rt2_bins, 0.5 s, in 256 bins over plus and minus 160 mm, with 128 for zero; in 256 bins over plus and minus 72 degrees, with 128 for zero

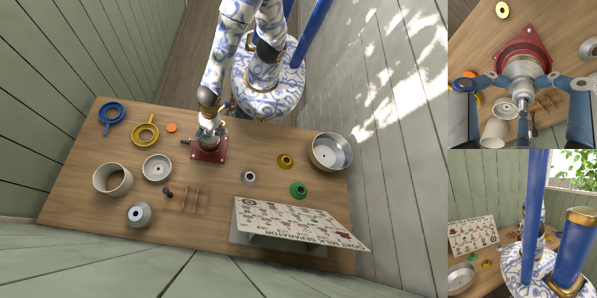R 342 -184 171, 0 0 -100, 92 40 0, 45, tips 0 -30 133, 26 15 133, -25 17 132. Base. Camera 735 -108 942, -39 0 -92, -16 99 6

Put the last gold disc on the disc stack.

0 128 128 145 128 128 128 167 128 128 128 128 128 128 128 128 128 128 128 128
